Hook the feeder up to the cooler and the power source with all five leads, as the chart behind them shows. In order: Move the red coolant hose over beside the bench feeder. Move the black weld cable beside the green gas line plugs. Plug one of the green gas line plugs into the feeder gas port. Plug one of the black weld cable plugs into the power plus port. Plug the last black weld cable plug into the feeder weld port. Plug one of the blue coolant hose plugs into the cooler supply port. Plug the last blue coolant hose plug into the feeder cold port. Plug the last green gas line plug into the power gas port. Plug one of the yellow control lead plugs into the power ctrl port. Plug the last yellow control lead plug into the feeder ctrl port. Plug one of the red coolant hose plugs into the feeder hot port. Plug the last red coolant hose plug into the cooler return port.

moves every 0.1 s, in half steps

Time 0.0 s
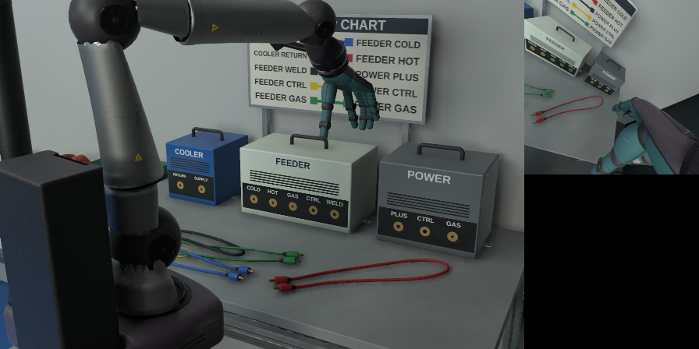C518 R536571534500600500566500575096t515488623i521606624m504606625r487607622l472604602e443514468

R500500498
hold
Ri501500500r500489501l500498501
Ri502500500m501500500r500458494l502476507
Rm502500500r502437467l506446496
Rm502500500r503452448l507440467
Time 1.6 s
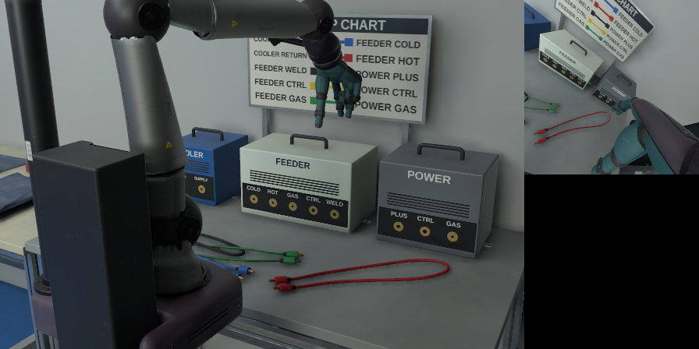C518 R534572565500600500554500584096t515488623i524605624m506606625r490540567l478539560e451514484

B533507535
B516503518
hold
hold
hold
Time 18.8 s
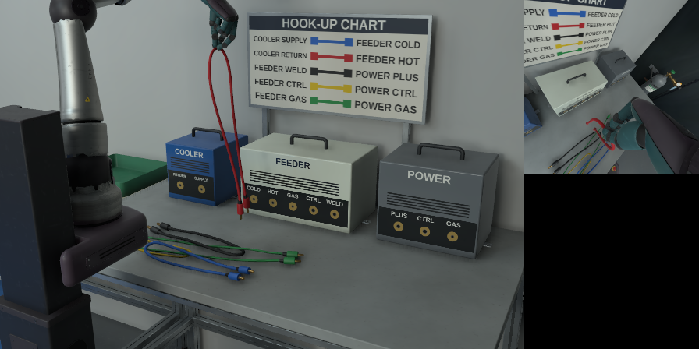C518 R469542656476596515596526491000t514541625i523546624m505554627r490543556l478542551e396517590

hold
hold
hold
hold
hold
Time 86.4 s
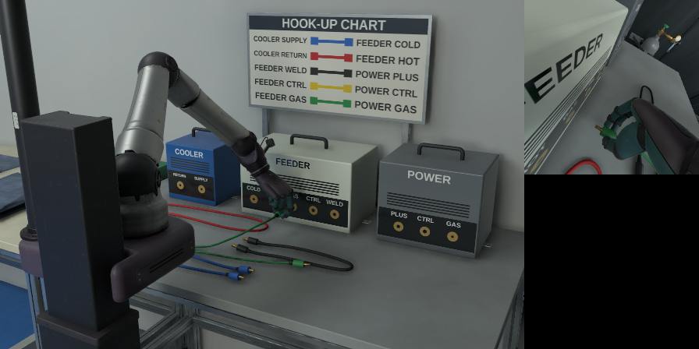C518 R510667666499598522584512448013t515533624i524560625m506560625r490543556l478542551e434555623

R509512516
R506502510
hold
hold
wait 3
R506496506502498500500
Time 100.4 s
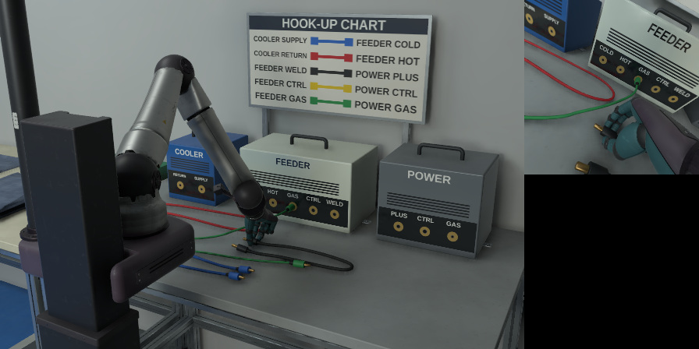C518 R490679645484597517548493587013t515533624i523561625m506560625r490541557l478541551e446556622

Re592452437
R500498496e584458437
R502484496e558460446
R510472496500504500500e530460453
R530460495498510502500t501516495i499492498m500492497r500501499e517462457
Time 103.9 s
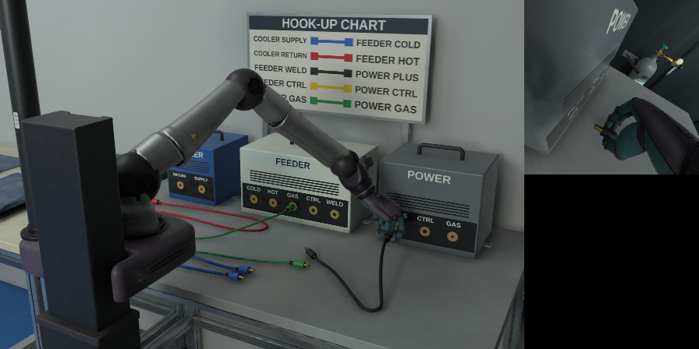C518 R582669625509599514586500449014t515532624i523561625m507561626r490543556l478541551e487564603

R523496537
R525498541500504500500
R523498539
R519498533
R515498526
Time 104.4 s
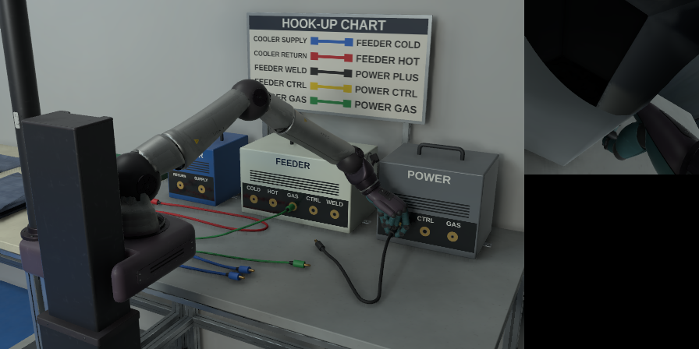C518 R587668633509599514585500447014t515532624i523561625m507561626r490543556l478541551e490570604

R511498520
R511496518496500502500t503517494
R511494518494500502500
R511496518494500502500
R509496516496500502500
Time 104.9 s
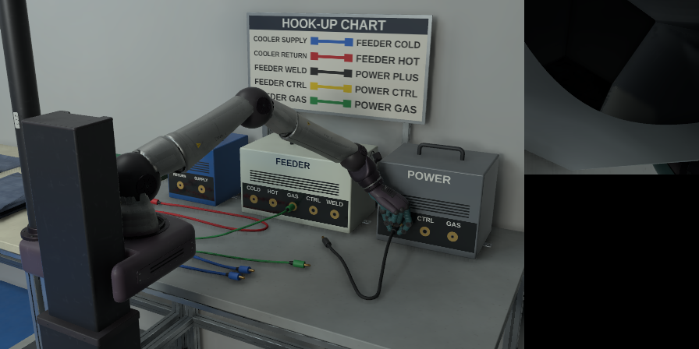C518 R589668636508599511585500447014t514532624i523560625m507561626r490543556l478541551e491575605

Rt504519493i499492497m499489494
R502496510t506522493i499491497m499488494
Rt506524491i499490496m499487493
hold
hold
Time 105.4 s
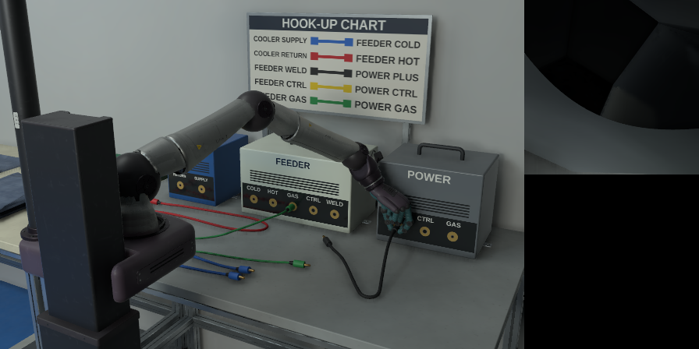C518 R590668637507599511584500446013t514532624i523560625m507560625r490543556l478541551e492577605

R496498496518498489500t504518494i499493498m499490496
R494500490533496479500t501506499i500498500m499497499
R490500486549496470500t500499500i500501500m500501500
R487504484555496466500t500497500i500503500m500503500
R485506482557498466500
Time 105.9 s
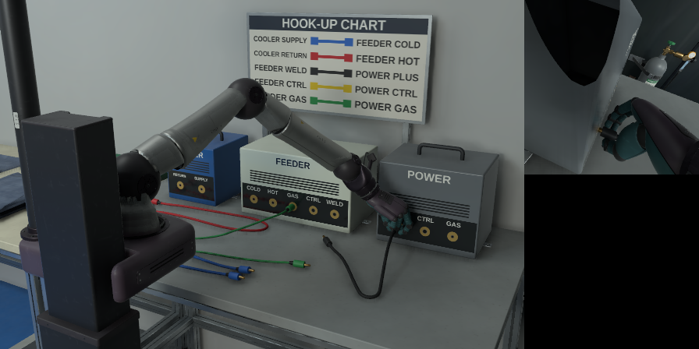C518 R589669636521592534586499448019t514529624i524563625m507563625r490543556l478541551e488570606

R485504482555498468500i500502500m500502500
R490498486541498477500
hold
hold
R498498498m500501500r500499502l500499501
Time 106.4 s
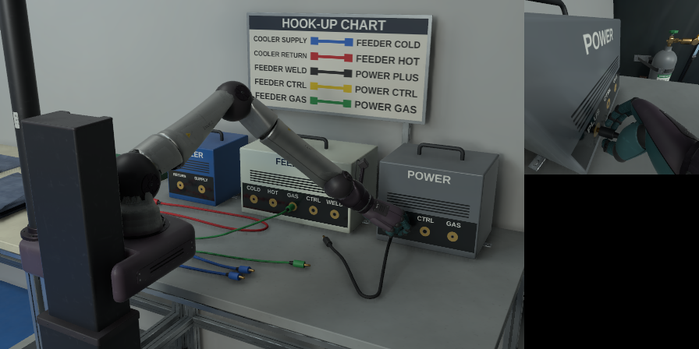C518 R588668635531579553586500449021t514529624i524564625m507564625r490543556l478541551e480573615

Rr500498506l501498505
Rt501500500i500501500r500498506l500499504
Rr500498504l500499503
Rr500499503l501499504
Rl501499504
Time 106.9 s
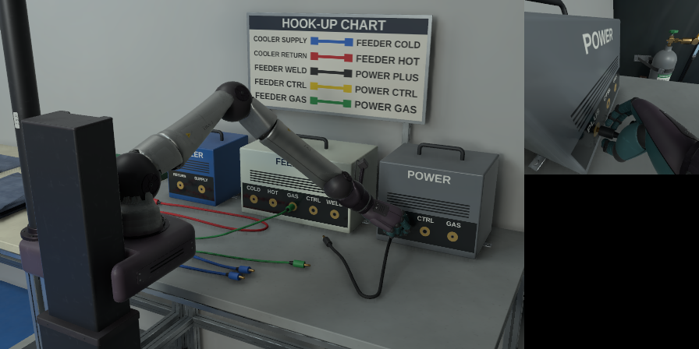C518 R588669635531579553586500449021t515529624i524565625m507565625r490540563l479539557e479573615

Rr500500502
Rr500500502
Rl500500501
Rr500501501
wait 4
Rt500505500i500496500m499495500
hold
Rt500505500i500496500m500494500
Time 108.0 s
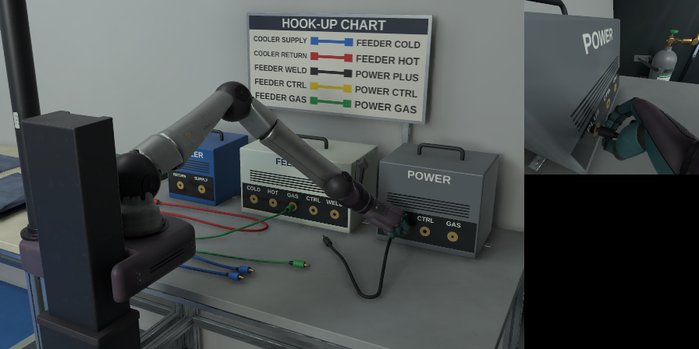C518 R588669635531579553586500449016t515532624i524562625m506563626r490540566l478539560e479573615

Rt500501499i500501500m500498499
Rt501514495i499495498m500493496r500500499l500501499
Rt503527489i498488496m499487493r500500497l501500497
Rt504534484i497484494m499483491l501501497
Rm499483491r500500497
Ri498484494m499482491r500500497l501500498
Ri498484494l500500498
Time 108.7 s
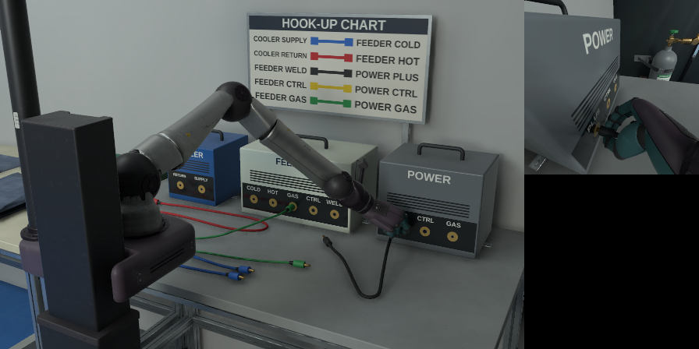C518 R588669635531579553586500449011t515535623i524561625m506561625r490540561l479539555e479573615

Rr500500497l500500498
R500498502498504500500
R500496506496510502500r500501497l500501498
R500496510496514502500
R503496516496516502500
R503496520498516500500r500501499l500501498
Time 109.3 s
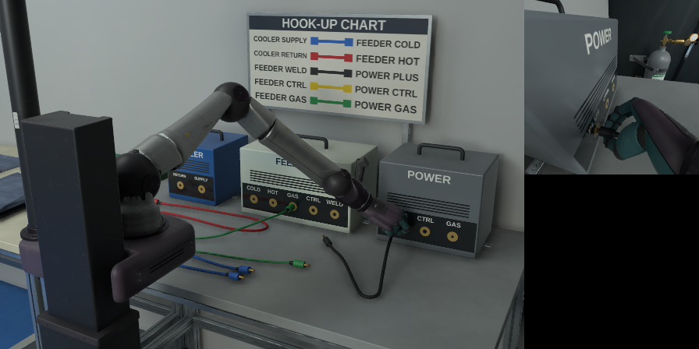C518 R589668636534580549583500444011t514535623i524560625m506562625r490541557l478541552e478574616

R505496522500516500500
R505498526500514500500
R505498526500512500500t508532485m499480490r499501499
R505498526500508500500
R505498524502504500500
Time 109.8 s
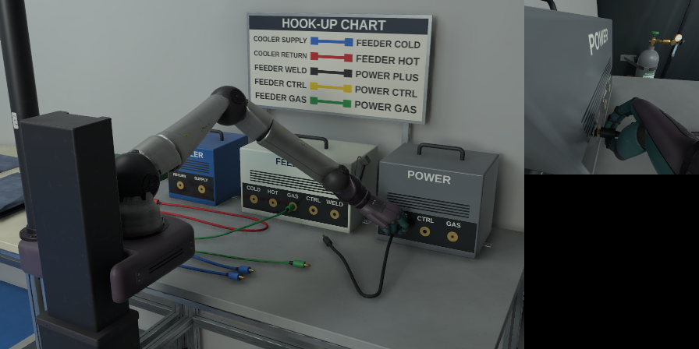C518 R589668637538581544576499436011t511535623i524559624m510562625r490542556l478542551e476577618

Rt510532485i498486495
hold
Rt511532485i497487495
Rt511532484m495479489
hold
Rt512533484m494479489
hold
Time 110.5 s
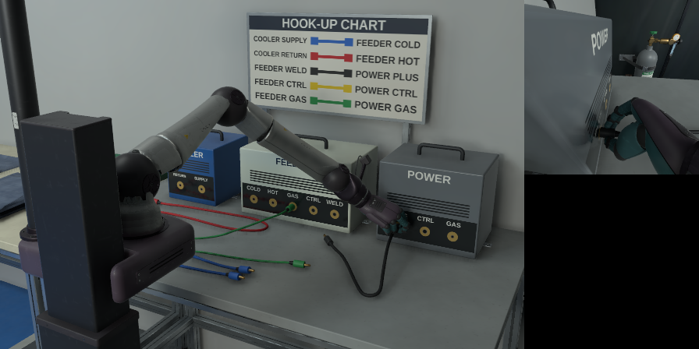C518 R589668637538581544576500435011t512535623i524559624m511562625r490543556l478542551e476577618

hold
R503498520
R505498522t514533484
hold
R505498520t507533484i498486494m495482491
R500498506502492498500
R496498492502486498500
R494500488
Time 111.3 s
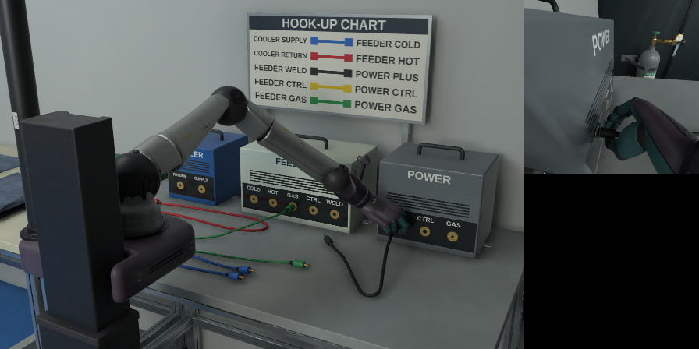C518 R589668637537581546578499437011t511535623i524559624m507562625r490543556l478542551e476577618

hold
hold
hold
hold
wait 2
R494494490t503517494i498493498m499491496
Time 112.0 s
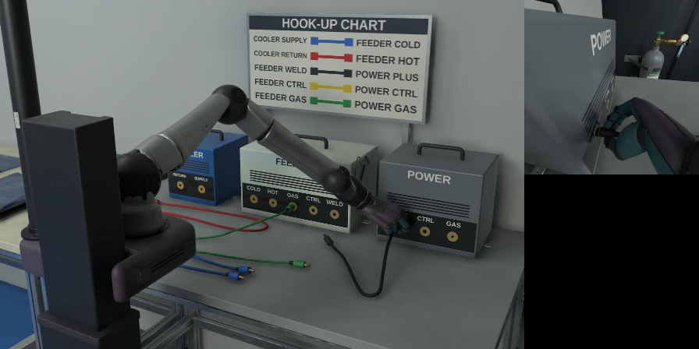C518 R589668637537580547580499439011t512535623i525559624m507562625r490543556l478542551e477576618

R492488486t499500500i500499500m500499500
R489478480t500498500i500502500m500502500
R485468472t500496500i500504500m500504500
R481452469500500502500t500494500i500506500m500504499r500499502l500499501
R475442461498500502500t501495500m499503499r501497503l501497503
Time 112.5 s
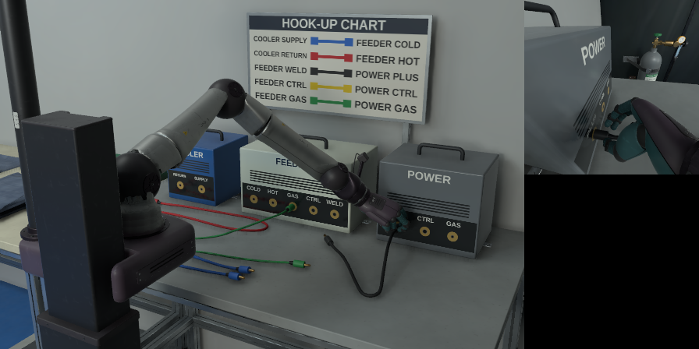C518 R587664634536581547579499439020t513530624i525564624m508567626r490542556l478541551e475571617

R468436447494500506500t502497501i499502501m499501500r500499506l501498505
R462440435490500508500i499501501m499500500r500499504
R462450435488500508500l500500502
R466464443488500508500i500501500m500499500r500500502l500500502
R477478463r500500502
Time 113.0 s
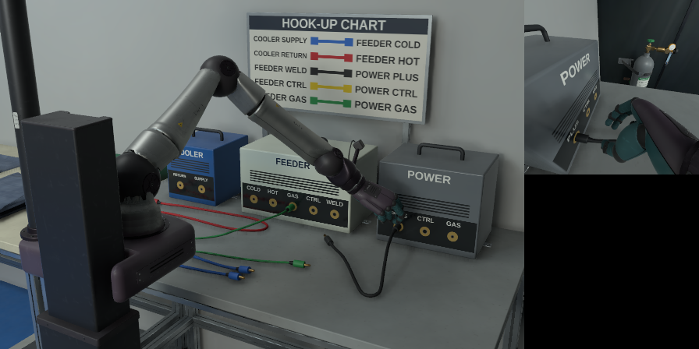C518 R581654623533584542579499439025t514527625i524566625m506567625r490540562l478539556e472556610

Rr500500502
Rr500500502l501500502
Rr500500502
hold
Rr500500501l500500501
B500501500
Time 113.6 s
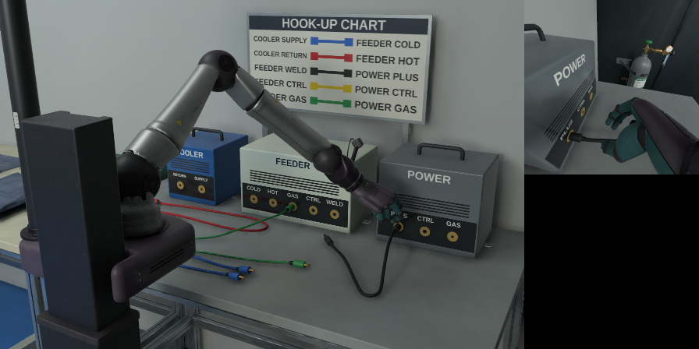C518 R579653620532586541579499439025t514527625i524567625m507567625r490540566l479539559e472553609

B500509500
B500523500
B500538500
B499551500
B499558501
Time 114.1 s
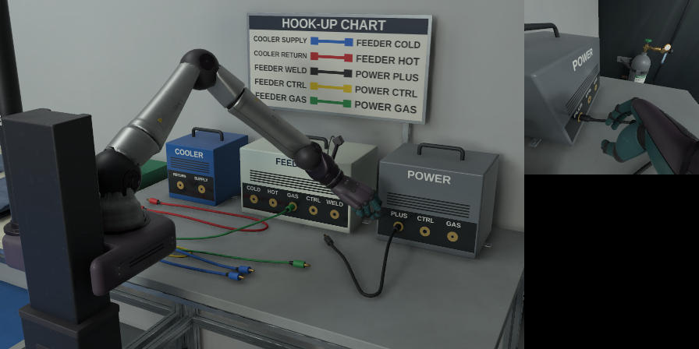C518 R565653629532586541579500439025t514527625i524567625m507567625r490540566l479539560e459553616

R498498498500500500500 B499558500
B500552500
B500542500
B500529501
hold
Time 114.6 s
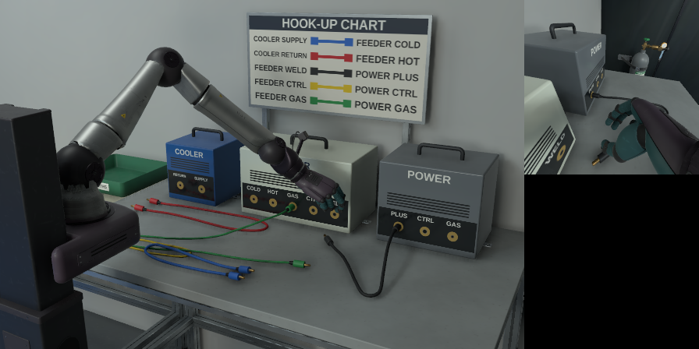C518 R544652641532586541580499439025t514527625i524567625m507567625r490540566l479539560e438553628

hold
hold
hold
hold
hold
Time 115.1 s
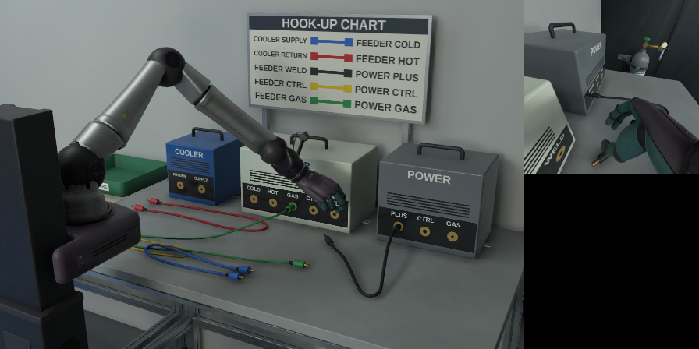C518 R545652640531586541580500440025t514527625i524567625m507567625r490540566l479539560e438553628

hold
hold
R500506496498488500500
R500512494494476500500
R500522492490460502500
R500528490486448502500
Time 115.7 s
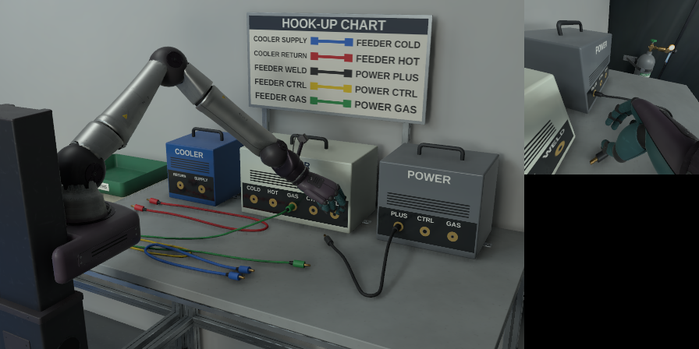C518 R545654640527587541585498448025t514527625i524567625m507567625r490540566l479539560e440553626

R500534490484440501500
R500534490484436499500
R498536490484436499500
R498534490484436497500e566504424
R498532490486440496500e558510432
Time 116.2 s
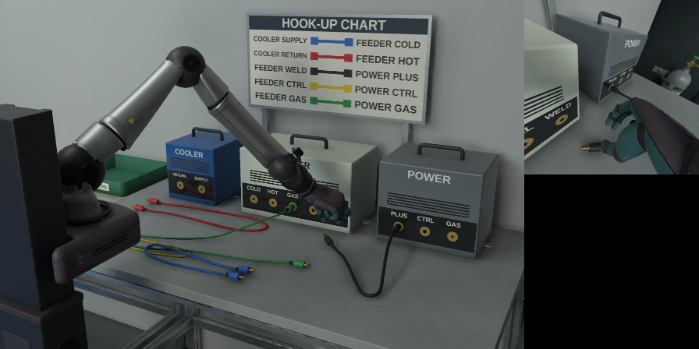C518 R545662638510592539599494487025t514527625i524567625m507567625r490540566l479539560e453551612

R498530492488444494500e550516442
R498526492490454496500e541516455
R496520494492464496500e531516467
R498512496496476496500e519510479
R496506498498488498500e510506490
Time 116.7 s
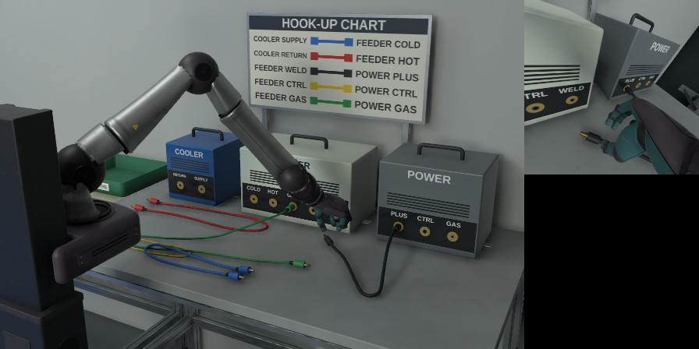C518 R544667637502594534598492517025t514527625i524567625m507567625r490540566l479539560e460554603

hold
hold
hold
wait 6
R496510512500496500500
R497522524498492500500
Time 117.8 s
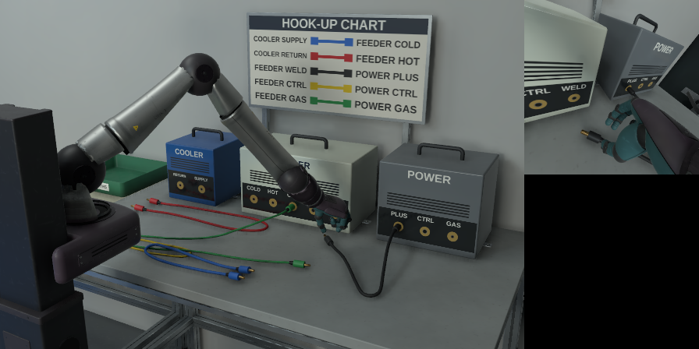C518 R544668637501594534598491520025t514527625i524567625m507567625r490540566l479539560e461554603

R495540534498488500500
R497550536496488500500
R497550526
R497544516
R496534504
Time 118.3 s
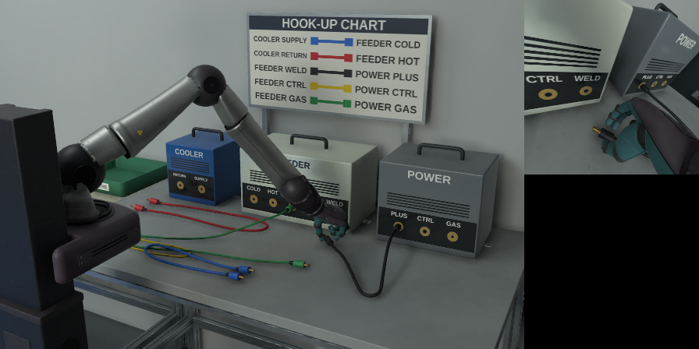C518 R544677643499595532596492526025t514527625i524567625m507567625r490540566l479539560e464562606

R498522500
R498514498
hold
hold
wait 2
Rt500506500i500495500m500495500
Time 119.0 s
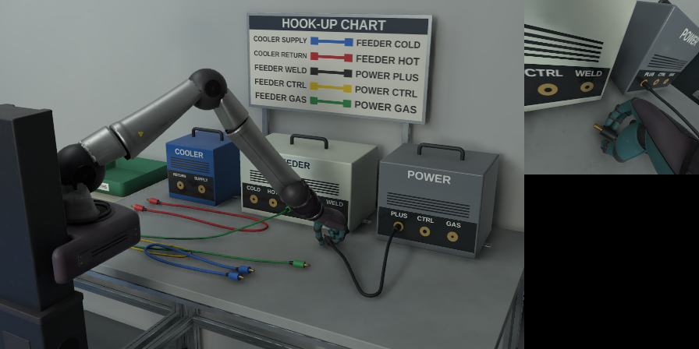C518 R544679643499595532596492526025t515527625i524567625m507566625r490540566l479539560e465564607

hold
Rt500506500i500495500m500495500
Ri500495500m500494500
Rt500506498i499498499m500497499
Rt501516495i499494498m499494497r500500498l500501498
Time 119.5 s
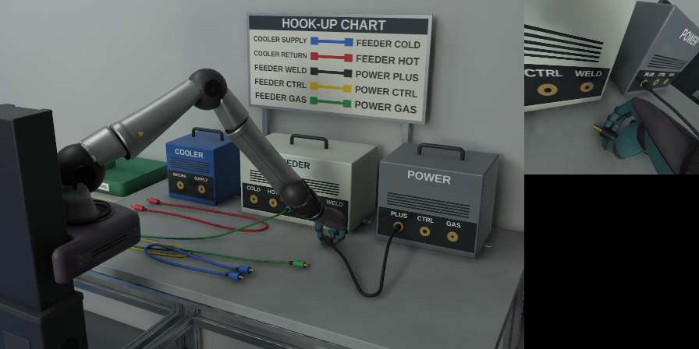C518 R544679643499595532596492526015t515531625i524562625m507561626r490540566l479539559e465564607

Rt502525490i498491496m499490494r500500497l501500497
Rt502522492r500500497l501500497
Rt502517494i499492497m499492496r500500497l501501497
Rr500500497l501500498
Rr500500497l500500498
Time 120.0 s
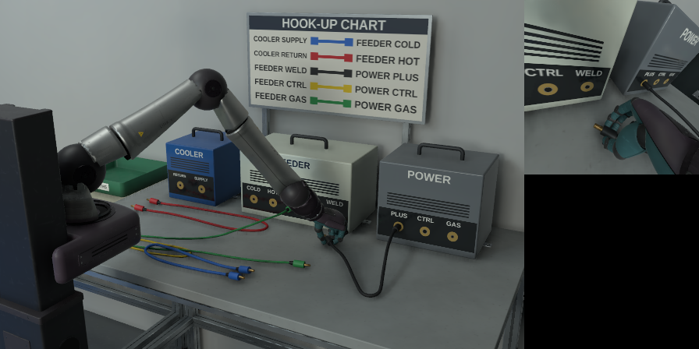C518 R544679643499595532596492526014t515533624i524562625m506562625r490540561l479539555e464564607

Rm500492497r500500497l500500498
hold
Rr500501497l500501498
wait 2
R498484500500504500500r500501499l500501499
R494470500498508502500
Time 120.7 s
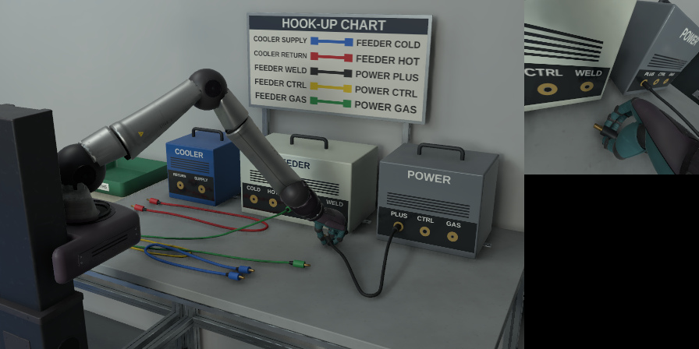C518 R544679643499595532596492526014t515533624i524562625m506562625r490541557l478541552e464564607

R488460500494524506500
R480458499490540512500r499502499
R474462499489554516500
R470468497489560518500t502519494i498490497m499490496
R470472497489562520500t503521492m499489495
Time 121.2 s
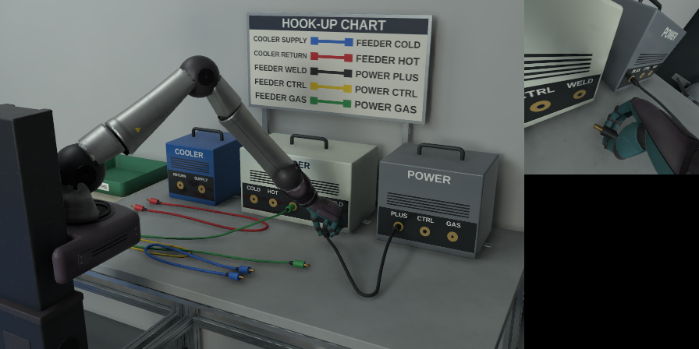C518 R541672642499596527600500501014t514533624i524561625m506562625r490543556l478542551e460555606

R472474499489564522500t503523491i498488496m499487494
R476478501491564524500t504523491e505492480
R482482505493564526500e510504488
R492490512497560526500t505520493i498491497m500488495
R503496524499554524500t505517494i499492497m500489495
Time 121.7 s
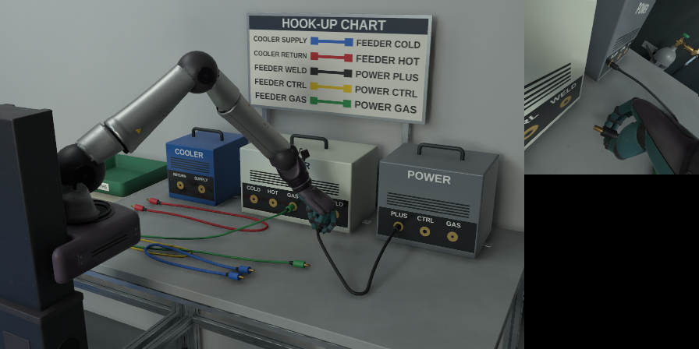C518 R537668643495597523590515459013t513534624i523561625m506563626r490543556l478542551e460554604

R509500530501540518500
R513500530t505516495i499493498m499490495
R509500522
Rt506519494i498493498m498488495
R500498504498502500500t507522492i498491497m498487494
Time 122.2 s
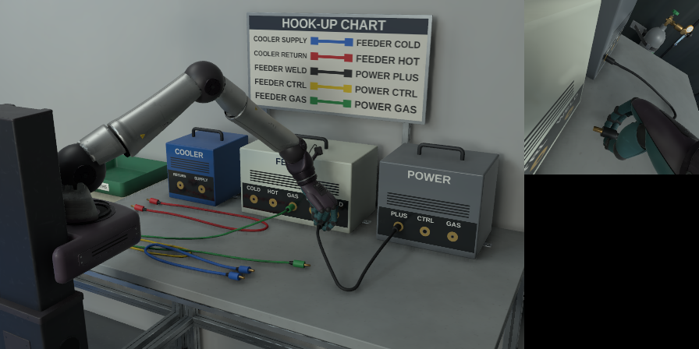C518 R539669648491597525580522444014t513533624i524560625m507563625r490543556l478542551e463559606

Rt507524491i498490496m499486494
hold
hold
hold
hold
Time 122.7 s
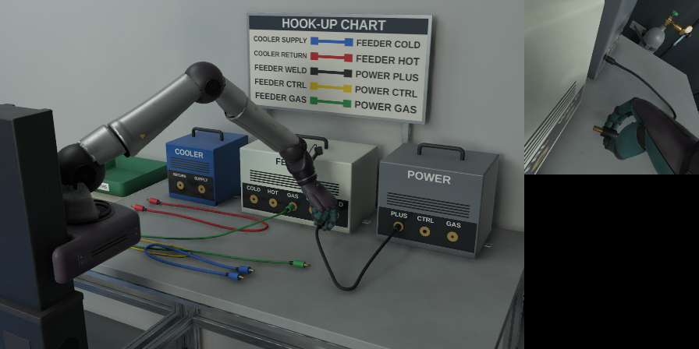C518 R539669648491597524580521444013t513533624i523560625m507563625r490543556l478542551e463560606

hold
hold
hold
Rt508524491
hold
hold
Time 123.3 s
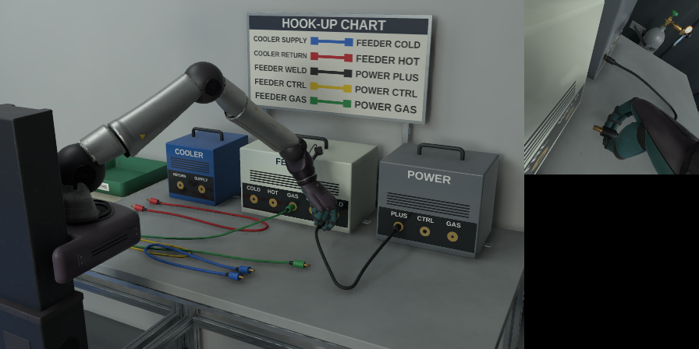C518 R539669648491597524580521444013t514533624i523561625m507562625r490543556l478542551e463560606

hold
hold
hold
hold
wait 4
R502496500502512498500
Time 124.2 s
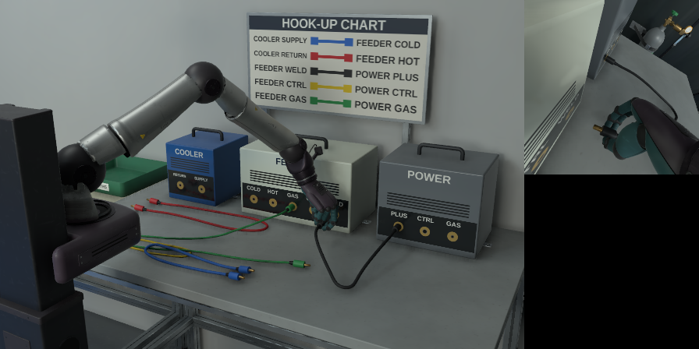C518 R539669648491597524580521444013t515533624i523561625m507562625r490543556l478542551e463560606

R506496502502520498500
R506496502502520498500
Rt506523491m499486493
hold
hold
